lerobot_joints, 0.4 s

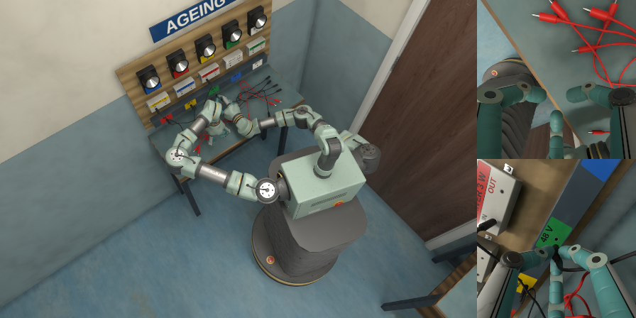R joints 73 -13 -102 64 1 -75 -53, 673 231 907, 95 31 0, 0 0 -100, 7, tips 0 -12 146, 9 6 147, -9 6 147. L joints 107 57 -106 110 -115 103 39, 459 312 889, 1 0 -100, 94 33 1, 29, tips 0 22 133, 20 -11 133, -20 -11 133. Torso joints 264. Base. Camera -379 426 2298, 44 -11 -89, -31 -95 -3
{"right_j1.pos": 73.1, "right_j2.pos": -13.2, "right_j3.pos": -101.8, "right_j4.pos": 64.4, "right_j5.pos": 1.5, "right_j6.pos": -74.6, "right_j7.pos": -53.3, "right_grip.pos": 5, "right_thumb_x.pos": 0.0, "right_thumb_y.pos": -12.0, "right_thumb_z.pos": 146.4, "right_index_x.pos": 9.3, "right_index_y.pos": 6.2, "right_index_z.pos": 146.7, "right_middle_x.pos": -9.4, "right_middle_y.pos": 5.6, "right_middle_z.pos": 146.7, "left_j1.pos": 107.0, "left_j2.pos": 57.1, "left_j3.pos": -105.9, "left_j4.pos": 110.0, "left_j5.pos": -114.7, "left_j6.pos": 102.9, "left_j7.pos": 38.8, "left_grip.pos": 21, "left_thumb_x.pos": 0.0, "left_thumb_y.pos": 22.4, "left_thumb_z.pos": 132.7, "left_index_x.pos": 19.8, "left_index_y.pos": -11.3, "left_index_z.pos": 132.7, "left_middle_x.pos": -19.8, "left_middle_y.pos": -11.3, "left_middle_z.pos": 132.7, "t1.pos": 264.0, "forward.pos": 0.0, "left.pos": 0.0, "turn_left.pos": 0.0}

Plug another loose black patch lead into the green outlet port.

{"right_j1.pos": 73.3, "right_j2.pos": -13.4, "right_j3.pos": -101.9, "right_j4.pos": 63.8, "right_j5.pos": 1.4, "right_j6.pos": -74.1, "right_j7.pos": -53.4, "right_grip.pos": 0, "right_thumb_x.pos": 0.0, "right_thumb_y.pos": -6.0, "right_thumb_z.pos": 143.4, "right_index_x.pos": 1.3, "right_index_y.pos": 0.2, "right_index_z.pos": 141.7, "right_middle_x.pos": -1.4, "right_middle_y.pos": 0.6, "right_middle_z.pos": 141.7, "left_j1.pos": 107.0, "left_j2.pos": 57.1, "left_j3.pos": -105.9, "left_j4.pos": 109.9, "left_j5.pos": -114.6, "left_j6.pos": 102.9, "left_j7.pos": 38.6, "left_grip.pos": 20, "left_thumb_x.pos": 0.0, "left_thumb_y.pos": 22.5, "left_thumb_z.pos": 132.7, "left_index_x.pos": 20.3, "left_index_y.pos": -12.0, "left_index_z.pos": 133.1, "left_middle_x.pos": -19.2, "left_middle_y.pos": -11.0, "left_middle_z.pos": 132.9, "t1.pos": 264.0, "forward.pos": 0.0, "left.pos": 0.0, "turn_left.pos": 0.0}
